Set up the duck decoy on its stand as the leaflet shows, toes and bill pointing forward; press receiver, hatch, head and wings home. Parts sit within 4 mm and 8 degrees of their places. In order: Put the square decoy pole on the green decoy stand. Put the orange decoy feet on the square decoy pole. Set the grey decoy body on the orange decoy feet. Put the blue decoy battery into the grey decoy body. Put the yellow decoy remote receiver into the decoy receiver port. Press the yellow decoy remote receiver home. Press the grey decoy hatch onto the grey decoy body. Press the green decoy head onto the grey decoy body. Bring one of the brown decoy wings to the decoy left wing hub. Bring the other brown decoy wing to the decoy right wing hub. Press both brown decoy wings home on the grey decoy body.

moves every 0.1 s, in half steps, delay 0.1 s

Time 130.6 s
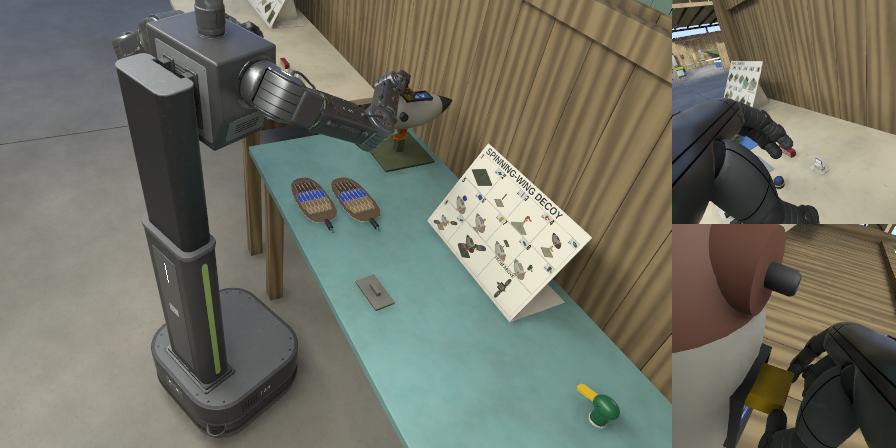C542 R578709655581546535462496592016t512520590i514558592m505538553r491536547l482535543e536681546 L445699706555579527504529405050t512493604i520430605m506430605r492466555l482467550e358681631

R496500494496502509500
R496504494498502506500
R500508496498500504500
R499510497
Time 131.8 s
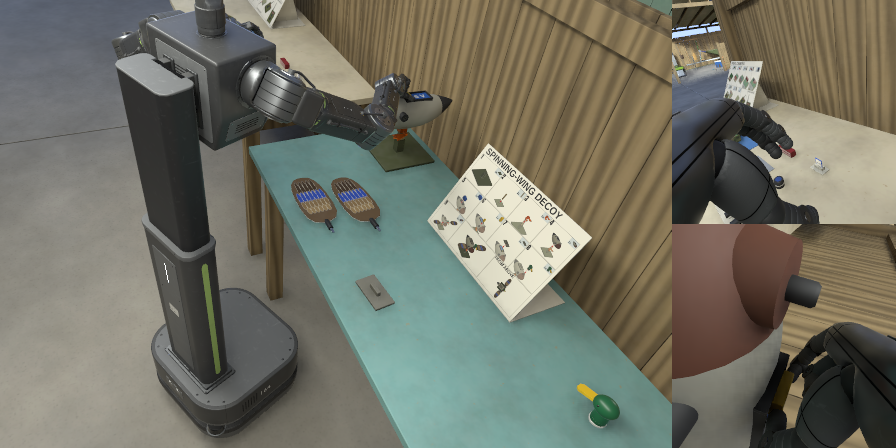C542 R578713654579552533464496593016t512520590i514558592m505538553r491536547l482535543e535681547 L445699706555579527504529404050t512493604i520430605m506430605r492466555l482467550e358681631

Rt500503498i501492497
Rt500501499i501497499
Rt500499500i500501500
hold
Rt500498500i500502500
Rt500497500i500502500
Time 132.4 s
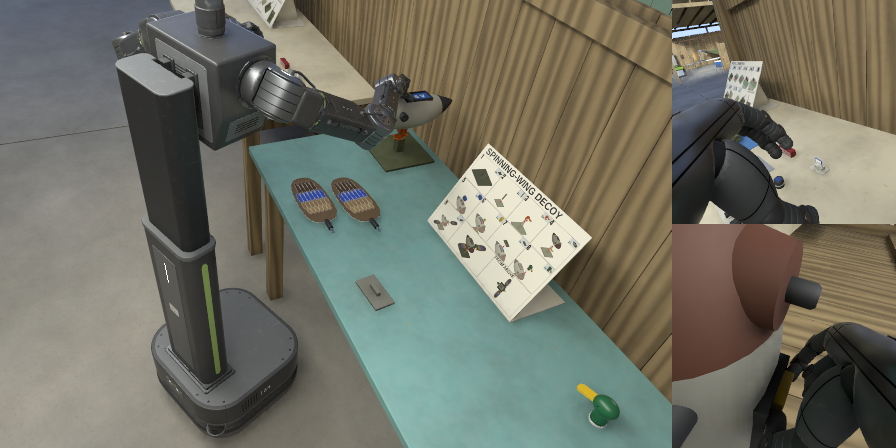C542 R578713654579552533464496593018t512519590i514559592m505538553r491536547l482535543e535681547 L445699706555579527504529404050t512493604i520430605m506430605r492466555l482467550e358681631

Rt499496500i499503500
hold
hold
Rt501500500i500502499m500499504r500500502l501498502
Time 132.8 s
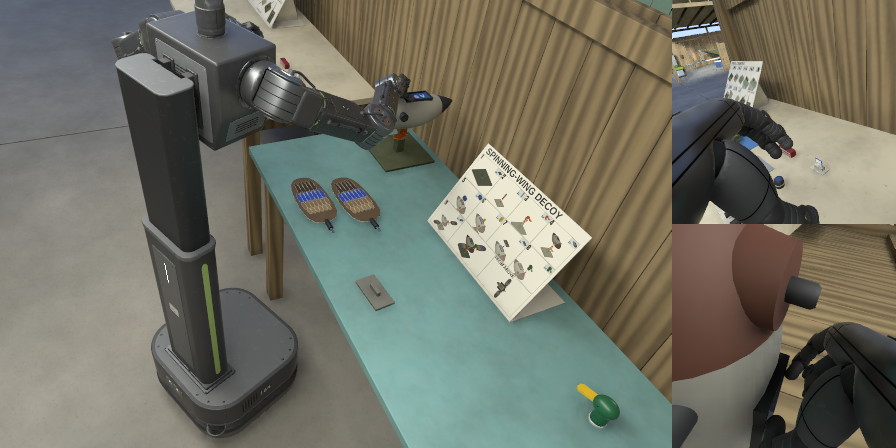C542 R578713654579552533464496593023t511515590i513562592m505538553r491536547l482535543e535681547 L445699706555579527504529404050t512493604i520430605m506430605r492466555l482467550e358681631

Ri500501499m500500505r500498505l500499504
R499494497t502501500m500500505r500499503l500499503
R499488497499500502500m500500504l500500502
R494484508497498503500m500499504r500500502l501500501
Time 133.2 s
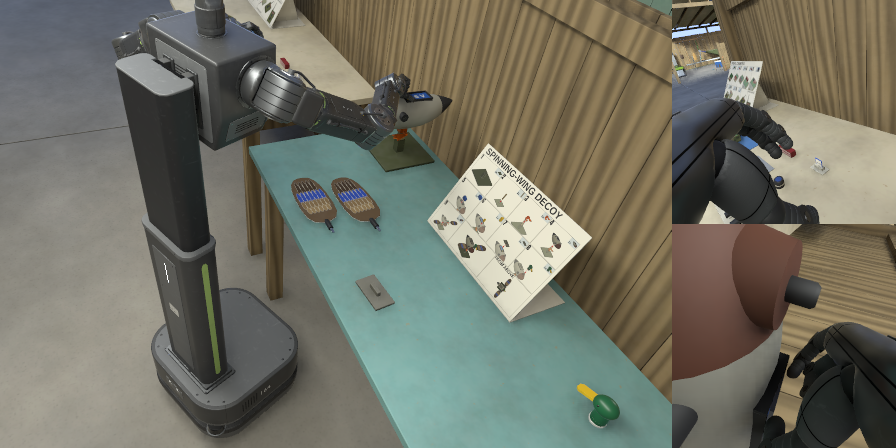C542 R578713654579552533464496593023t513515590i513563591m505538558r491535551l481533546e536680547 L445699706555579527504529404050t512493604i520430605m506430605r492466555l482467550e358681631

R488486523492496508500l501500501
R485492530490494509500m500499502l500500501
R485498529492494509500m500500502r500500502l500500501
R490502518l500500501
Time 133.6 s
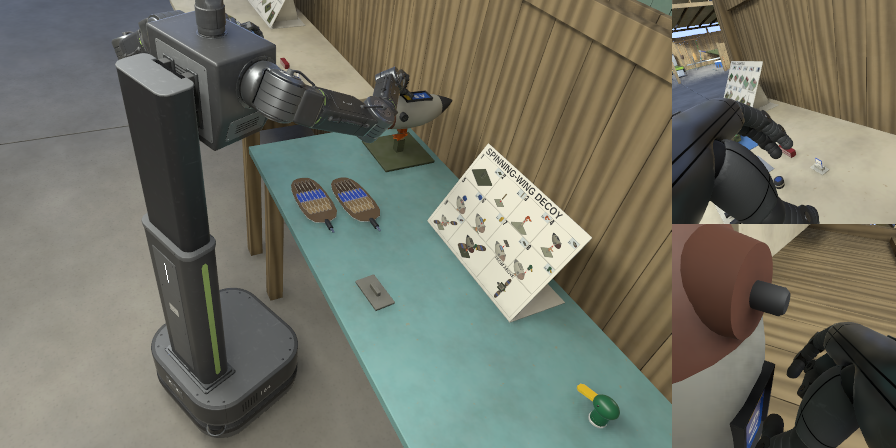C542 R576711659576557532461499592022t513516590i513563591m505536561r491535553l482533547e535675553 L445699706555579527505529405050t512493604i520430605m506430605r492466555l482467550e358681631

R496504505r500500502l500500501
Rl500500501
Rl501500501
Rr500499501l501500501
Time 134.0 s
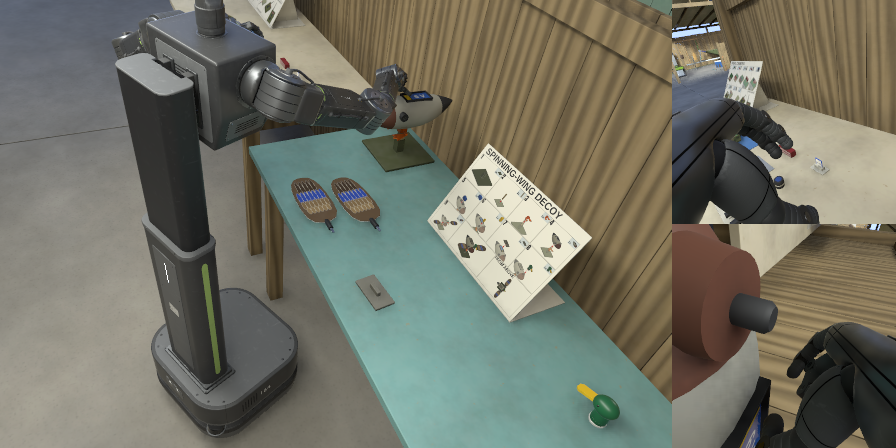C542 R575712661574559532460500592022t513516590i513563591m505537563r491535554l481533548e534674554 L445699706555579527504529405050t512493604i520430605m506430605r492466555l482467550e358681631

hold
Rl500500501
hold
R497500497
R498504495
R497506497
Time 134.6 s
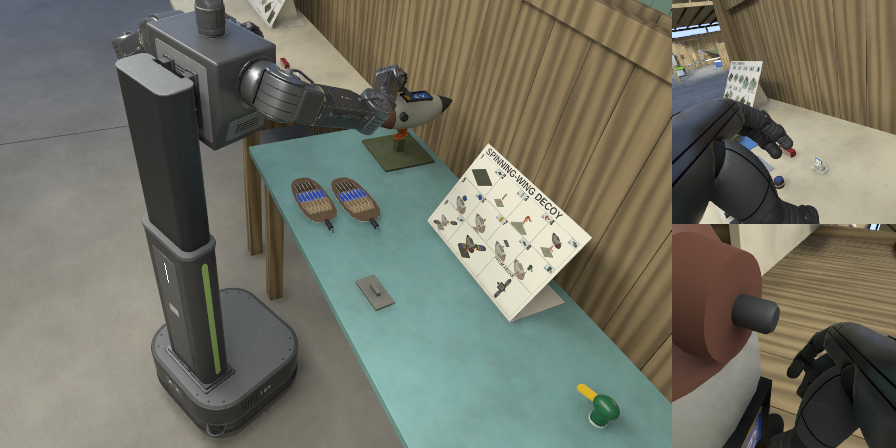C542 R575712661574559532460500592022t513516590i513563591m505537563r491534555l482533550e534674554 L445699706555579527504529404050t512493604i520430605m506430605r492466555l482467550e358681631

R497508497498500499500
R497508497
R498506495
R500504496
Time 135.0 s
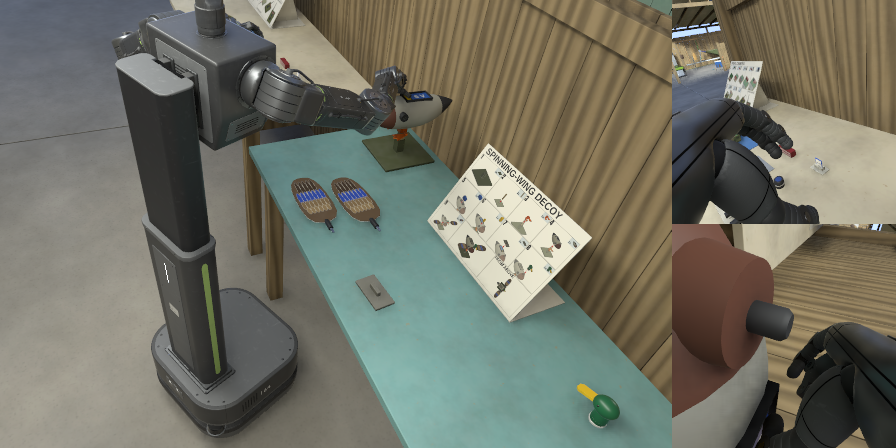C542 R575714661574559532460501592022t513516590i513563591m505537563r491534555l482533550e533675555 L445699706555579527504529404050t512493604i520430605m506430605r492466555l482467550e358681631

R500502496
hold
Rt502499501
hold
hold
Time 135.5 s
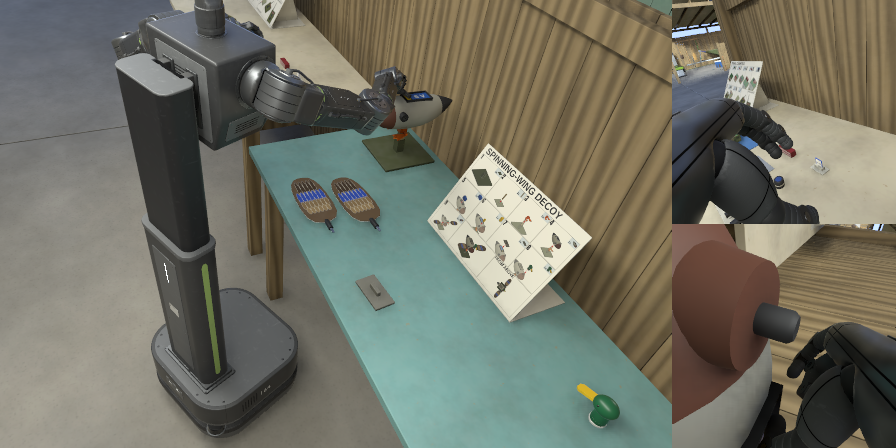C542 R574714661574559531460501592022t512516590i513563591m505537563r491534555l482533550e533675555 L445699706555579527504529405050t512493604i520430605m506430605r492466555l482467550e358681631

R499504497t503499501
R500510496
R500514496
R502516496t504498501
R502520496t506498501
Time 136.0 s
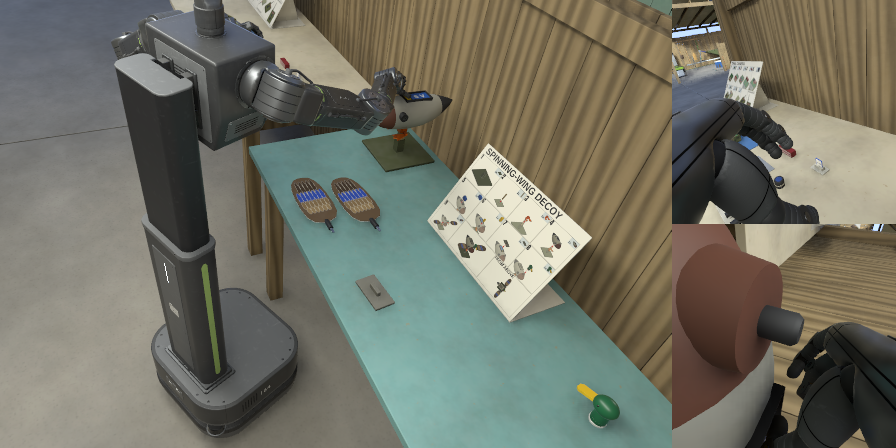C542 R574715661574559532460501592021t510516589i513563591m505537563r491534555l482533550e532675555 L445699706555579527505529405050t512493604i520430605m506430605r492466555l482467550e358681631

R503522497t507498502
Rt509498502
Rt511497503
R504510495t513497503
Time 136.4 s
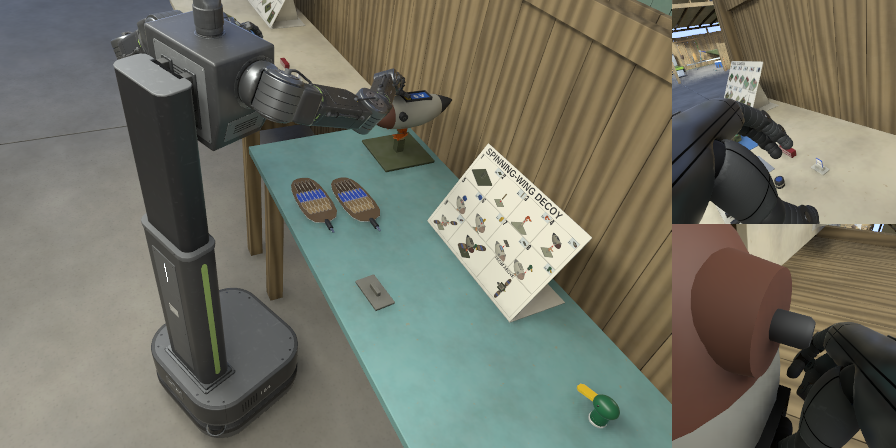C542 R574716661575559532460501592021t508517589i513563591m505537563r491534555l482533550e532675556 L445699705556579527505529405050t512493604i520430605m506430605r492466555l482467550e358681631

R506502496t514496503
R506498496t515496503
R504496495
R502498494
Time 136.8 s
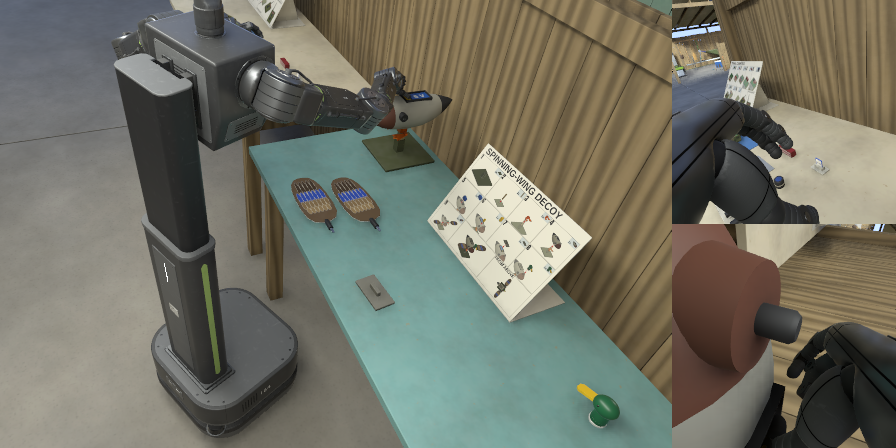C542 R574714661574559531460501592022t514515590i513563591m505537563r491534555l482533550e532674556 L445699706555579527504529405050t512493604i520430605m506430605r492466555l482467550e358681631

Rt510498502
Rt508498502
hold
Rt506499502
R502506494
R502490496t505499501
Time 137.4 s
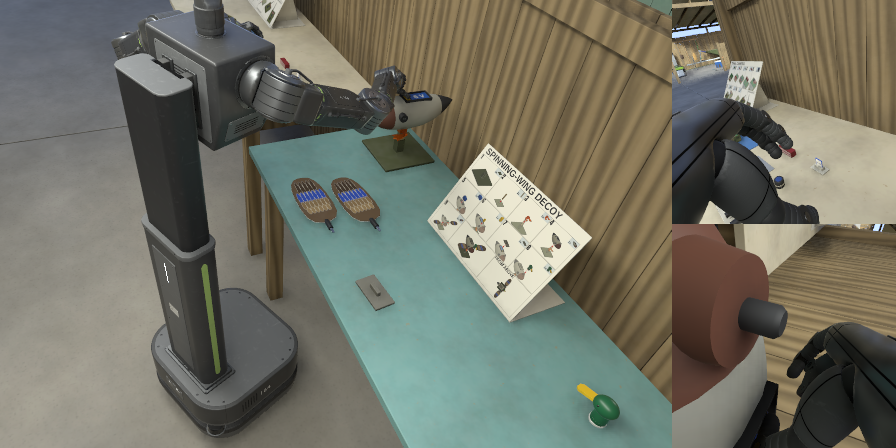C542 R574714661574559532460501592023t516515591i513563591m505537563r491534555l482533550e533674555 L445699706555579527504529405050t512493604i520430605m506430605r492466555l482467550e358681631

R500472496
R499454497t503499500
R497444497t496501499
R498446495t494502499
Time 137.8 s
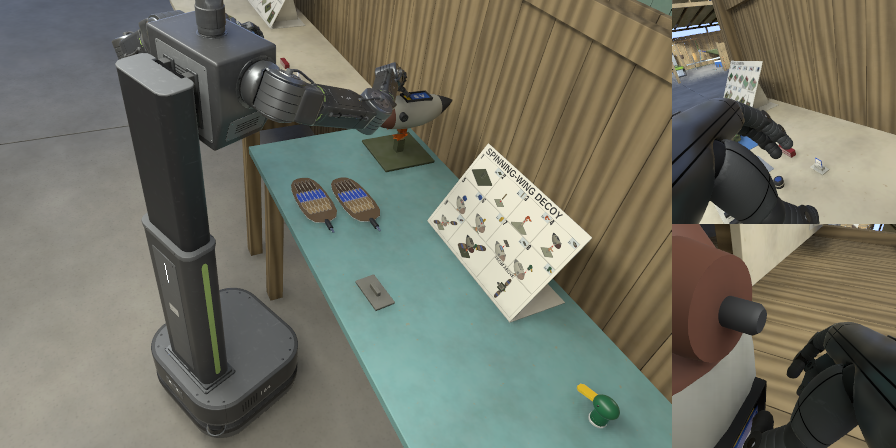C542 R574709661574559531460501592024t520514592i513563591m505537563r491534555l482533550e535673554 L445699706555579527504529404050t512493604i520430605m506430605r492466555l482467550e358681631

R498454495t494501499
R500472496t497501499
R501486498
hold
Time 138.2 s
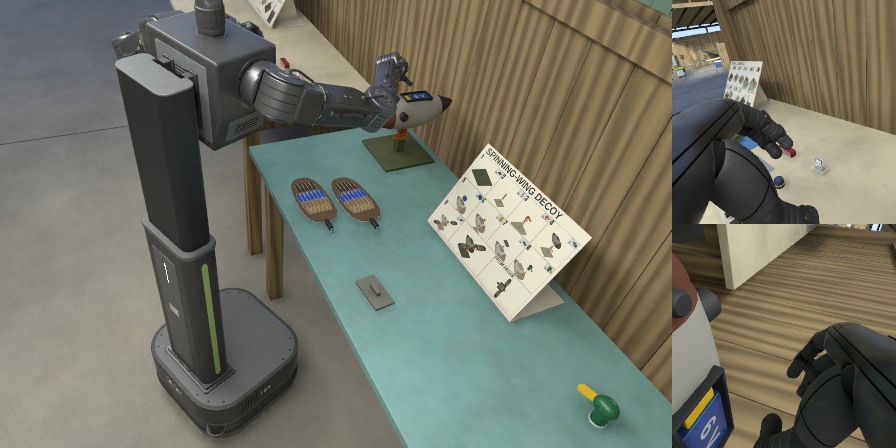C542 R574702661574559532460501592022t514515591i513563591m505537563r491534555l482533550e537671553 L445699706555579527504529405050t512493604i520430605m506430605r492466555l482467550e358681631

hold
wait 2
Rt500499502i500502503m500500502
R500498496t500494509i501509510m499502515
Rt500484513i502518513m499514532
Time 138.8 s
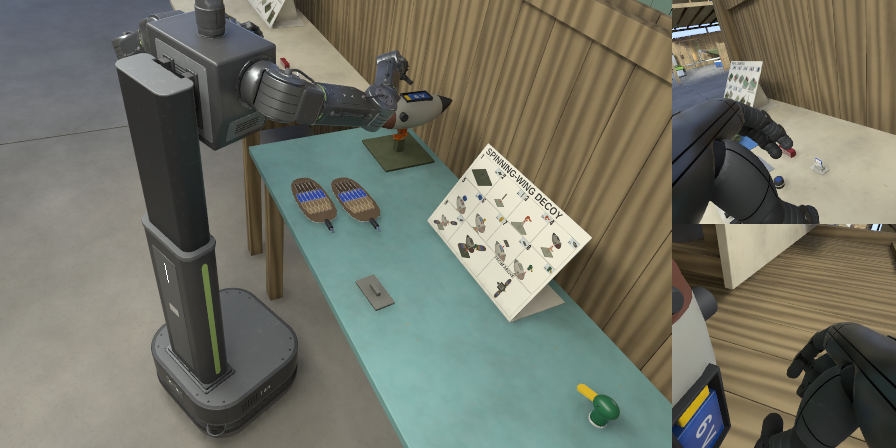C542 R574701661574559532460501592023t514515591i513565593m505537564r491534555l482533550e537671553 L445699706555579527504529404050t512493604i520430605m506430605r492466555l482467550e358681631

Rt499477511i503519510m500540539
Rt500480505i505513504m501550527
Rt499489500i502507500
Rt499496499i503503499m501520500
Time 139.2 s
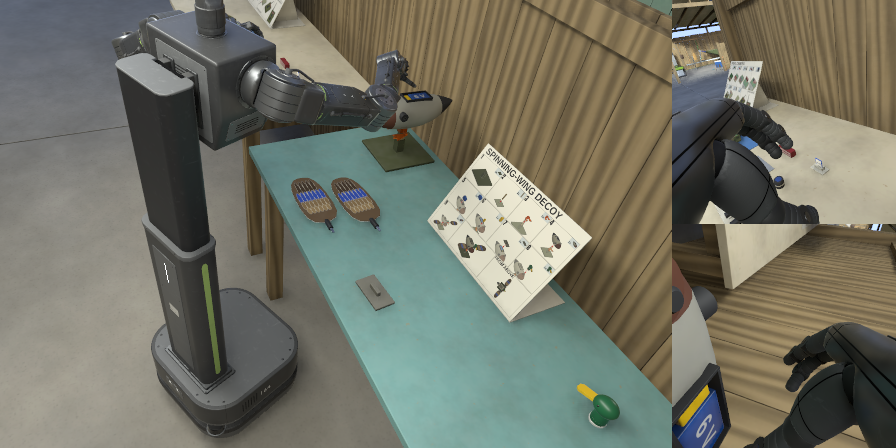C542 R574701661574559532460501592078t514492604i517586605m505578606r491534555l482533550e537671553 L445699706555579527504529404050t512493604i520430605m506430605r492466555l482467550e358681631

hold
Rt500501500i502499500m500499500
R496498479t500506501i501494500m500491500
R491498455502502501500t500511501i501490500m500487500
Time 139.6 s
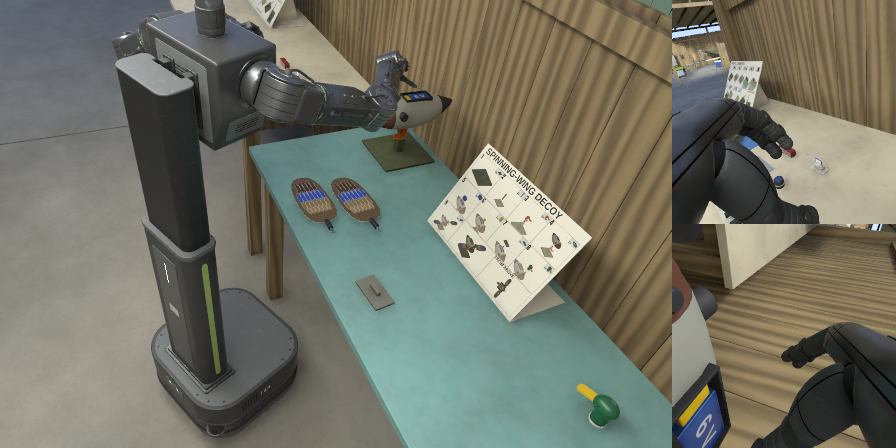C542 R574701661574559532460501592081t513491604i519584606m505588605r491534555l482533550e537671552 L445699706555579527504529404050t512493604i520430605m506430605r492466555l482467550e358681631

R487498425503506503500t500515501m500488500
R485500404501512507500t500512500i500491499m500488500
R481502387502518510500t500511500i500491500m500495500
R479504378505522513500t500505500i500496500m500495500e521534396
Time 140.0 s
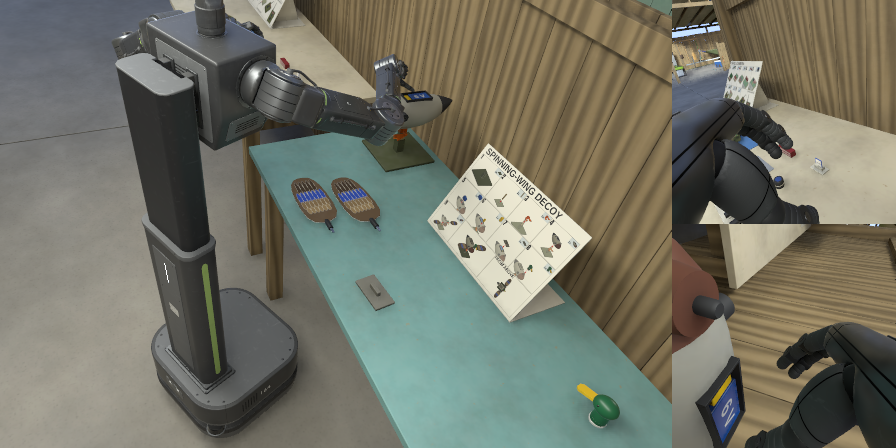C542 R571701645574561528466498594052t513507605i520571605m505571605r491534555l482533550e543677537 L445699706555579527504529404050t512493604i520430605m506430605r492466555l482467550e358681631

R479508373506526516500t500502500m500499500e516530393
R477510372505530518500t500505500i500498500m500496500r500500499
R477512372505530518500t500501500i500498500r501500500
R477512372504530515500t500504500
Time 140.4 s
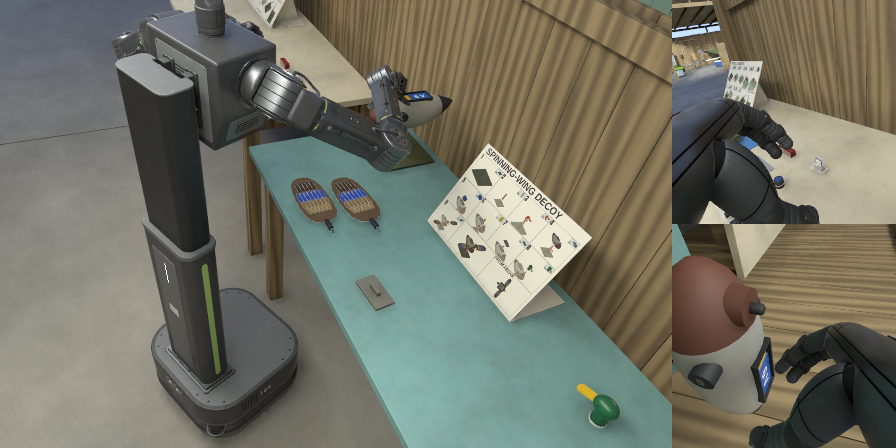C542 R567703622572567518483492598044t513512605i520568606m505568605r492534555l482533550e545683517 L445699706555579527504529404050t512493604i520430605m506430605r492466555l482467550e358681631

R480514371504528515500t500499500
R480516371504528515500
R480518371504528515500r499500500
R477520372504528515500
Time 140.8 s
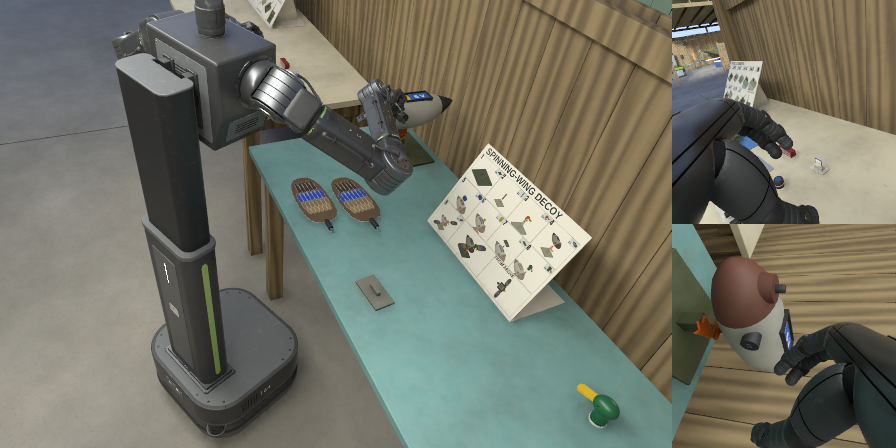C542 R564706601568573510499488599044t513512605i520568606m505567605r492534555l482533550e543684498 L445699706555579527504529404050t512493604i520430605m506430605r492466555l482467550e358681631

R477520372504528515500
R479522373504528515500e488456397
R479524373504526515500
R479526373504526515500
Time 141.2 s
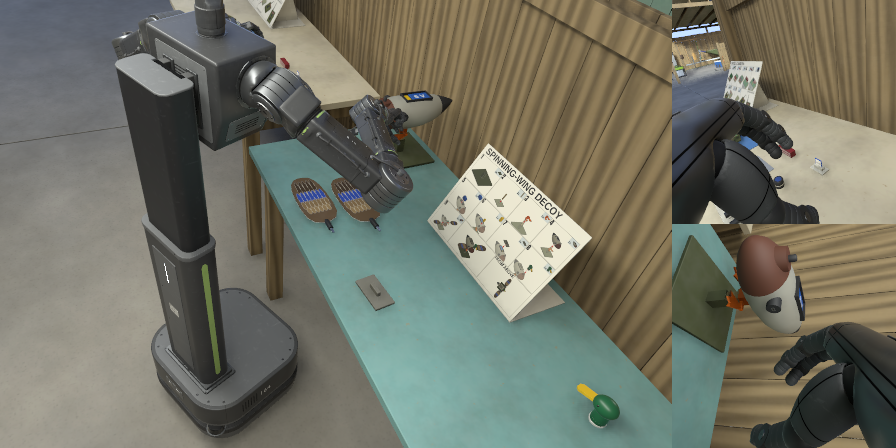C542 R560710578562578501516485598044t513511605i520568606m505567605r491534555l482533550e541677478 L445699706555579527504529404050t512493604i520430605m506430605r492466555l482467550e358681631

R479526373504526517500
R478528375504528517500
R478530375504528517500
R478530375504528515500
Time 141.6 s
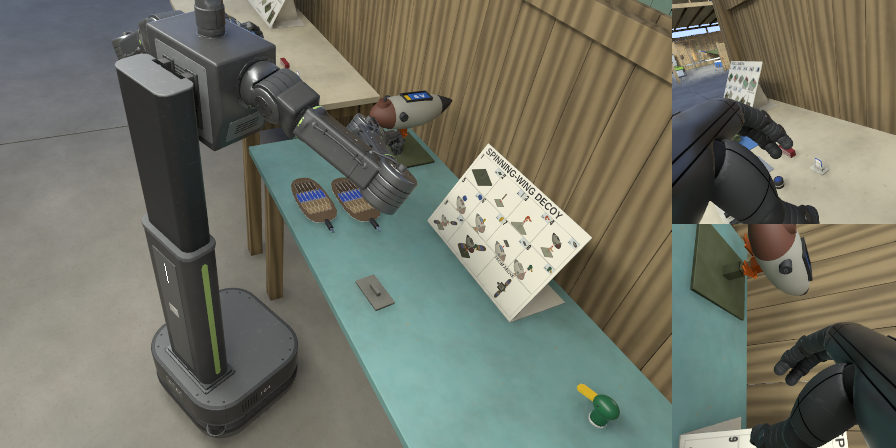C542 R556715556554584495534484593044t513511605i520568606m505567605r491534555l482533550e539658463 L445699706555579527504529405050t512493604i520430605m506430605r492466555l482467550e358681631

R478532375504528515500
R480536376504528517500
R480540376504528517500
R480542376505530518500
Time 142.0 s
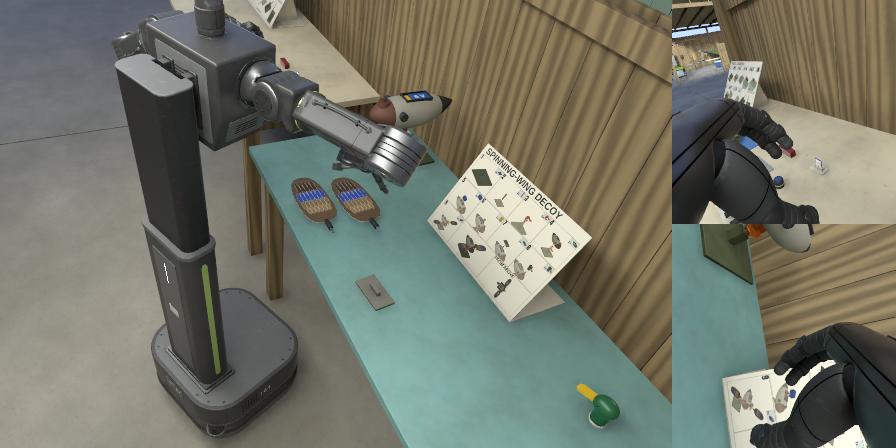C542 R552721533544589489550485585044t513511605i520568606m505567605r491534555l482533550e539636461 L445699706555579527504529405050t512493604i520430605m506430605r492466555l482467550e358681631

R480544376505532518500
R482548376505534519500
R482552381505534519500
R483558384505536519500
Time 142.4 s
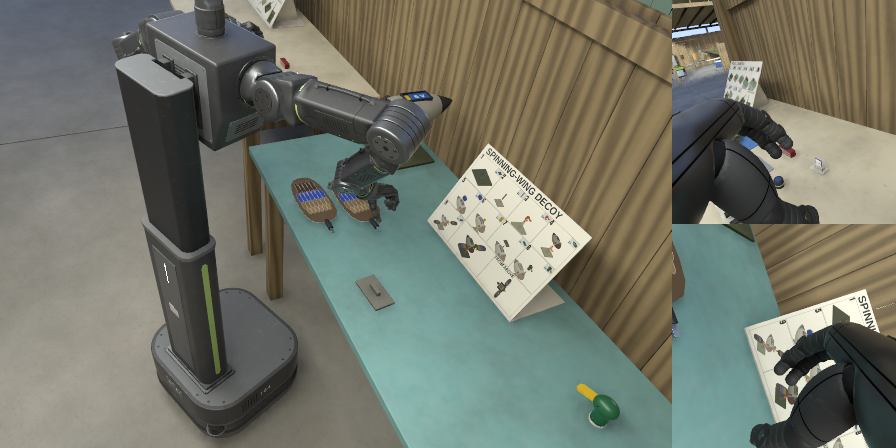C542 R549729512532594486567489573044t513511605i520568606m505567605r491534555l482533550e538628462 L445699706555579527504529405050t512493604i520430605m506430605r492466555l482467550e358681631

R483564393506538522500
R486568402506538522500
R489570419505532518500
R490570437504526515500
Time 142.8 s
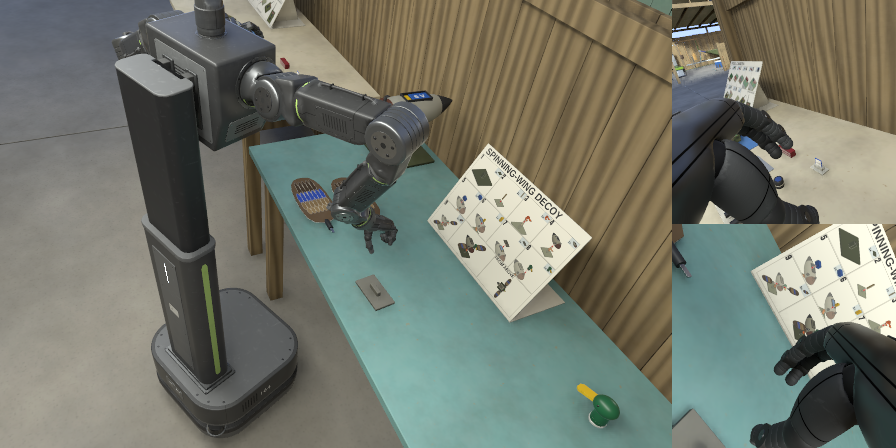C542 R546741493515598485583496556044t513511605i520568606m505567605r491534555l482533550e538633460 L445699706555579527504529405050t512493604i520430605m506430605r492466555l482467550e358681631

R494562458502516510500
R497550477500510504500
R498532488
R498518495
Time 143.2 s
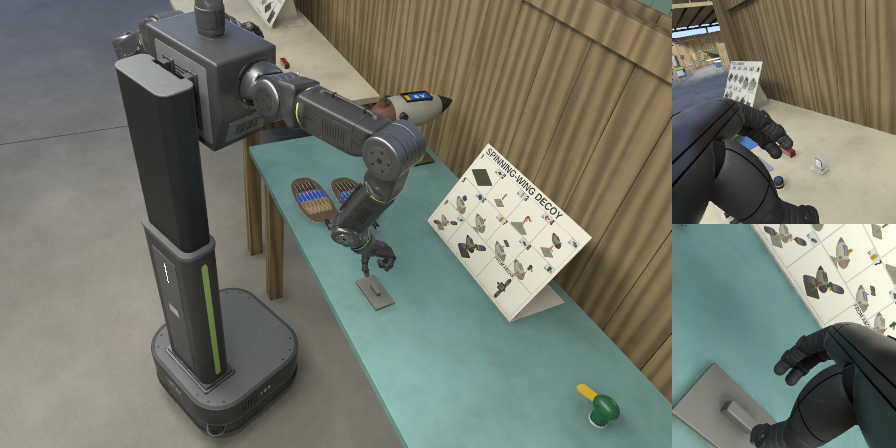C542 R545752486508599485588500547044t513511605i520568606m505567605r491534555l482533550e537641458 L445699705555579527504529405050t512493604i520430605m506430605r492466555l482467550e358681631

hold
hold
hold
hold
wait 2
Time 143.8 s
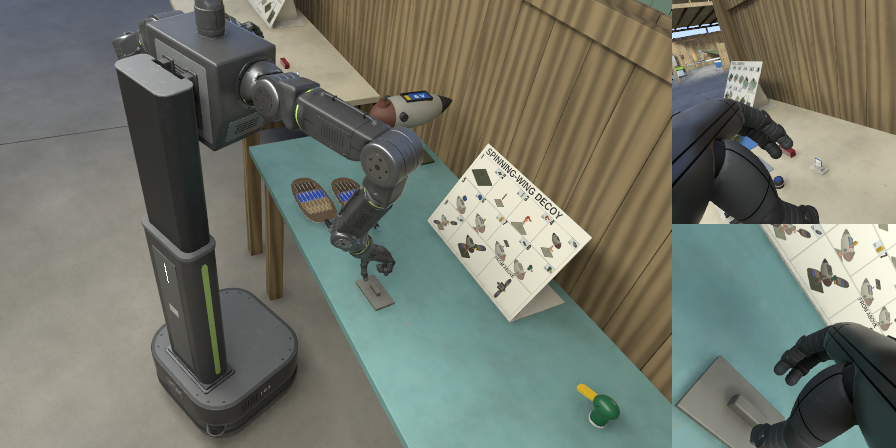C542 R545754486509598485588500547044t513511605i520568606m505567605r491534555l482533550e537642458 L445699706555579527504529405050t512493604i520430605m506430605r492466555l482467550e358681631

R497500501
hold
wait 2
R502512496t500505500i500496500m500496500
R505526493499500502500i500495500m500495500
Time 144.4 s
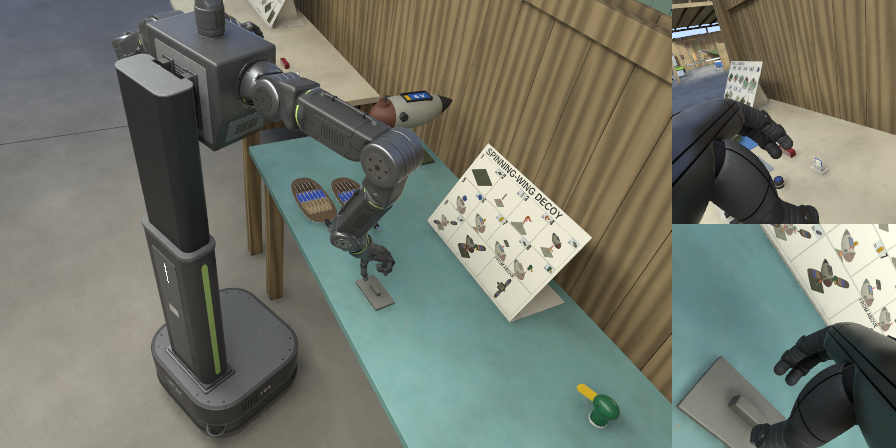C542 R545754486509598485588500547044t513511605i520568606m505567605r491534555l482533550e537642458 L445699706555579527504529405050t512493604i520430605m506430605r492466555l482467550e358681631

R506536492t500505500i500495500m500495500
R506536492t500505500i500494500m500495500
R503534493t500504500i500494500m500495500
R502528494t500504500i500494500m500495500
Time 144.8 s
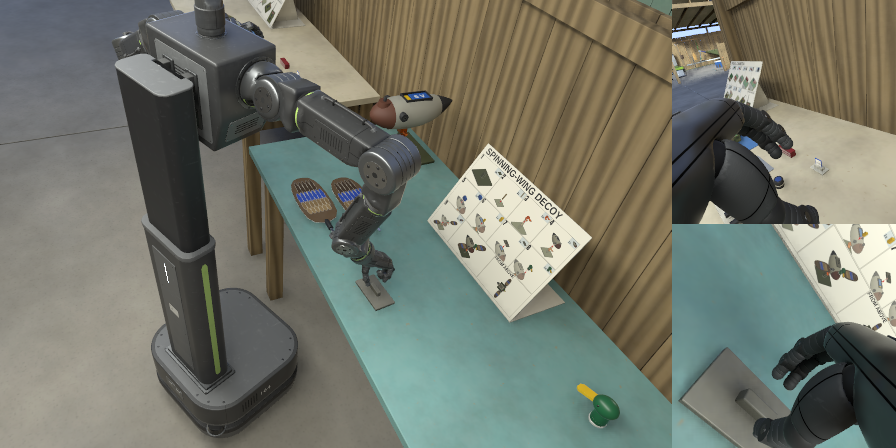C542 R546760485508598484588501547031t513517605i520561606m505561605r491534555l482533550e536648457 L445699706555579527504529405050t512493604i520430605m506430605r492466555l482467550e358681631

R500522496t500505500i500494500m500495500
R500516496500500500500t500505500i500494500m500495500
Rt500505500i500494500m500495500
Rt499505500i500494500m500495500
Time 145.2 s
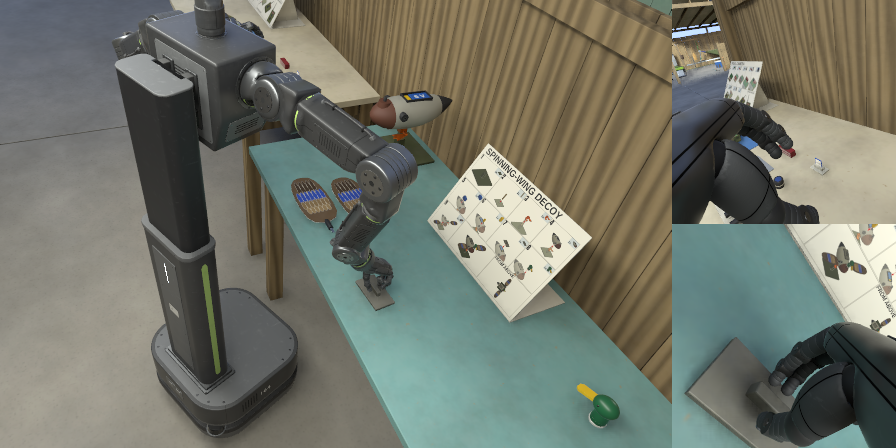C542 R546765484508598484588501547019t513523605i520554606m505555605r491534555l482533550e535651457 L445699706555579527504529405050t512493604i520430605m506430605r492466555l482467550e358681631

R498500499t499505500i500494500m500495500
Rt500506500i500494500m500495500
Rt500506500i500495500m500495500
Rt500501499i500499499m500495500
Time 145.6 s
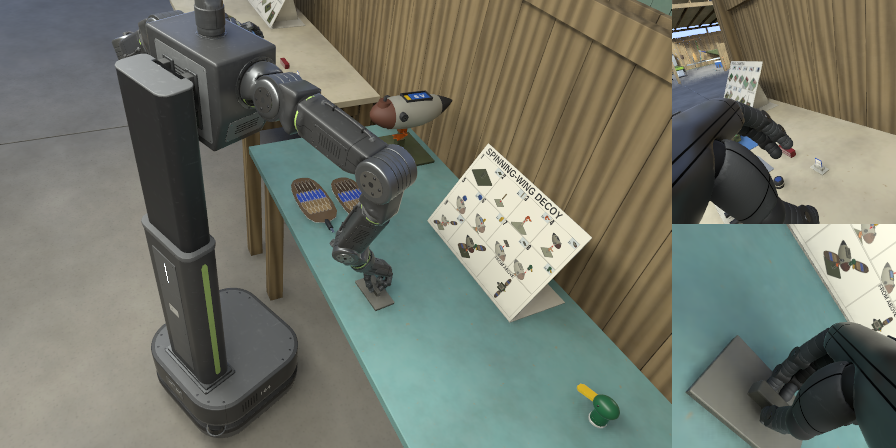C542 R546765484508598484588501547010t512527605i520548606m505549606r491534555l482533550e535651457 L445699706555579527504529405050t512493604i520430605m506430605r492466555l482467550e358681631

Rt501510497i499494498m500497498
Rt502518493i498490496m499494496r500500498l500500498
Rt503525490i497488495m499492494l501500498
Rt503523491r500500497
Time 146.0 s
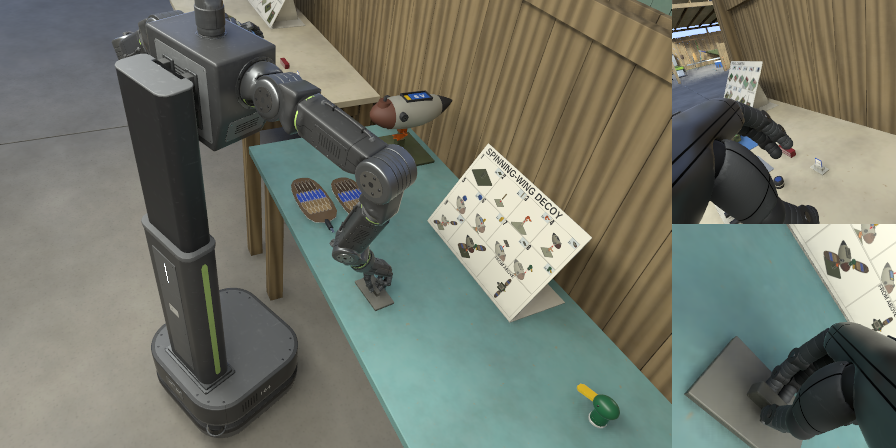C542 R546765484508598484588501547007t512528605i521547606m505548605r491534554l482533549e535651457 L445699706555579527504529405050t512493604i520430605m506430605r492466555l482467550e358681631

Ri497488495m500491495l501501498
Rm500491496r500500498
Rr500500498l500500498
R498496499
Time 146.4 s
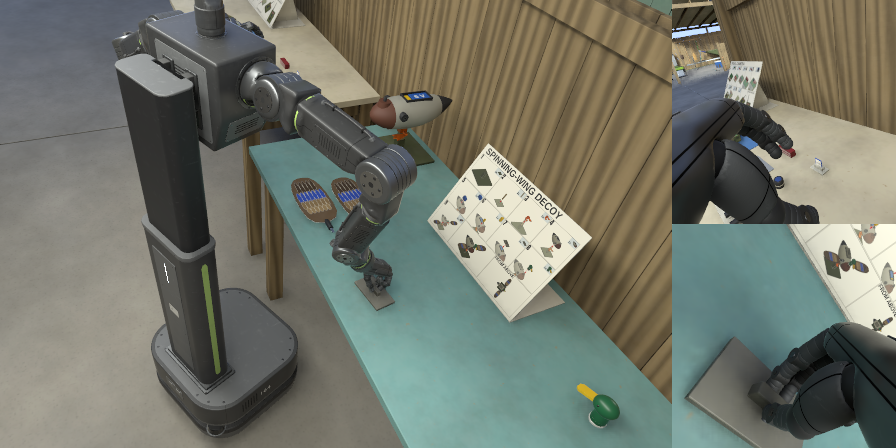C542 R546765484508598484588501547007t512528605i521547606m506548605r492534552l482534547e535651457 L445699706555579527504529405050t512493604i520430605m506430605r492466555l482467550e358681631

R498482499r500500498l500500498
R498464499
R499448497m499490495r500501498l500501498
R499442497
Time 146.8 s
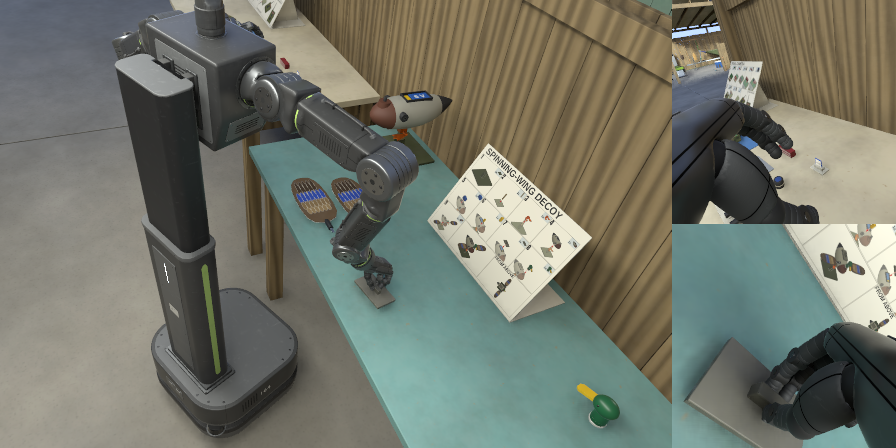C542 R546761484508598484588501547007t512528605i521547606m506548605r492534550l482534545e536646458 L445699705555579527504529405050t512493604i520430605m506430605r492466555l482467550e358681631

R500448500
R500458500r500501498l500501499
R500474500
R499488497
